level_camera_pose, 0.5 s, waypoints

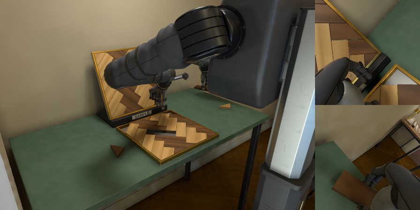R 306 469 1389, 0 100 0, 58 0 81, 39, tips 15 19 124, 24 74 125, 6 74 125, -10 41 57, -21 41 52. L 19 465 1083, 0 100 0, 38 0 -93, 44, tips 15 -17 124, 24 -76 125, 7 -77 125, -10 -40 66, -22 -39 59. Base. Camera 1339, 0 39 92, 100 -1 0
R576617597500600500558500581039t500500500i500500500m500500500r500500500l500500500 L505616521500600500538500407044t500500500i500500500m500500500r500500500l500500500 B500500500

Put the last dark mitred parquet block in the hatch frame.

R563616575500600500495500600024t501515497i499493499m500493498r499502499l500501498 L504616519500600500496500400045t500501500i500501500l500500499
